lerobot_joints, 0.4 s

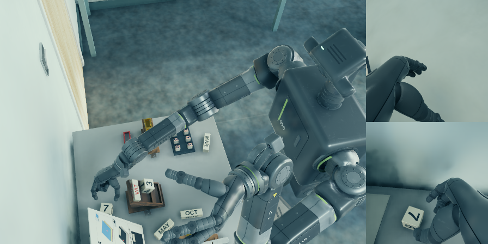R joints 49 8 -43 52 26 -44 57, 673 -56 78, 14 48 -87, 96 -28 0, 37, tips 15 11 124, 15 83 126, 6 43 74, -10 40 66, -21 39 59. L joints 79 22 -16 115 -7 -98 108, 508 283 751, 96 -24 11, -23 -97 -8, 96, tips 15 12 123, 21 -106 124, 4 -106 125, -13 -107 122, -28 -104 102. Torso joints 386. Base. Camera 562 520 1354, -16 -54 -82, -97 23 3
{"right_j1.pos": 48.7, "right_j2.pos": 8.3, "right_j3.pos": -42.9, "right_j4.pos": 52.2, "right_j5.pos": 26.0, "right_j6.pos": -43.7, "right_j7.pos": 56.7, "right_grip.pos": 39, "right_thumb_x.pos": 14.7, "right_thumb_y.pos": 10.8, "right_thumb_z.pos": 124.4, "right_index_x.pos": 14.6, "right_index_y.pos": 82.6, "right_index_z.pos": 125.6, "right_middle_x.pos": 6.5, "right_middle_y.pos": 43.1, "right_middle_z.pos": 74.0, "right_ring_x.pos": -9.9, "right_ring_y.pos": 40.3, "right_ring_z.pos": 66.0, "right_little_x.pos": -21.3, "right_little_y.pos": 38.9, "right_little_z.pos": 59.3, "left_j1.pos": 78.8, "left_j2.pos": 22.0, "left_j3.pos": -15.5, "left_j4.pos": 115.1, "left_j5.pos": -6.9, "left_j6.pos": -97.8, "left_j7.pos": 107.8, "left_grip.pos": 100, "left_thumb_x.pos": 15.0, "left_thumb_y.pos": 12.0, "left_thumb_z.pos": 123.1, "left_index_x.pos": 21.1, "left_index_y.pos": -105.6, "left_index_z.pos": 124.2, "left_middle_x.pos": 4.0, "left_middle_y.pos": -106.2, "left_middle_z.pos": 125.3, "left_ring_x.pos": -12.6, "left_ring_y.pos": -106.9, "left_ring_z.pos": 121.5, "left_little_x.pos": -28.1, "left_little_y.pos": -104.4, "left_little_z.pos": 102.2, "t1.pos": 386.2, "forward.pos": 0.0, "left.pos": 0.0, "turn_left.pos": 0.0}

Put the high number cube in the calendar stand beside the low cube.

{"right_j1.pos": 49.0, "right_j2.pos": 4.1, "right_j3.pos": -43.1, "right_j4.pos": 42.1, "right_j5.pos": 24.5, "right_j6.pos": -36.2, "right_j7.pos": 55.9, "right_grip.pos": 38, "right_thumb_x.pos": 14.7, "right_thumb_y.pos": 10.9, "right_thumb_z.pos": 124.4, "right_index_x.pos": 14.6, "right_index_y.pos": 82.4, "right_index_z.pos": 125.6, "right_middle_x.pos": 6.5, "right_middle_y.pos": 43.1, "right_middle_z.pos": 74.1, "right_ring_x.pos": -10.0, "right_ring_y.pos": 40.8, "right_ring_z.pos": 65.2, "right_little_x.pos": -20.7, "right_little_y.pos": 38.7, "right_little_z.pos": 58.8, "left_j1.pos": 78.8, "left_j2.pos": 22.0, "left_j3.pos": -15.5, "left_j4.pos": 115.1, "left_j5.pos": -6.9, "left_j6.pos": -97.8, "left_j7.pos": 107.8, "left_grip.pos": 100, "left_thumb_x.pos": 15.0, "left_thumb_y.pos": 11.9, "left_thumb_z.pos": 123.1, "left_index_x.pos": 21.1, "left_index_y.pos": -105.6, "left_index_z.pos": 124.2, "left_middle_x.pos": 4.0, "left_middle_y.pos": -106.2, "left_middle_z.pos": 125.3, "left_ring_x.pos": -12.6, "left_ring_y.pos": -106.9, "left_ring_z.pos": 121.5, "left_little_x.pos": -28.2, "left_little_y.pos": -104.4, "left_little_z.pos": 102.2, "t1.pos": 386.2, "forward.pos": 0.0, "left.pos": 0.1, "turn_left.pos": 0.0}
